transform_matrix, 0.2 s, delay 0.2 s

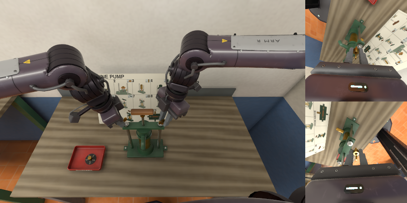R 417 -111 310, -10 24 -97, -92 -39 0, 17. L 442 48 309, 7 -25 -97, 96 29 -1, 17. Base. Head -10 50. Camera 133 -14 776, 63 -12 -77, -18 -98 0
right matrix: 0.375 -0.921 -0.104 0.417 -0.889 -0.389 0.240 -0.111 -0.262 0.002 -0.965 0.310; gripper: 0.017
left matrix: -0.277 0.958 0.069 0.442 0.926 0.285 -0.247 0.048 -0.257 -0.005 -0.966 0.309; gripper: 0.017
base: 0.000 0.000 0.000
head: -0.183 0.872

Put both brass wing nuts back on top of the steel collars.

right matrix: 0.375 -0.922 -0.097 0.437 -0.890 -0.388 0.241 -0.106 -0.260 -0.004 -0.966 0.302; gripper: 0.015
left matrix: -0.276 0.958 0.074 0.460 0.925 0.285 -0.249 0.038 -0.260 -0.001 -0.966 0.302; gripper: 0.015
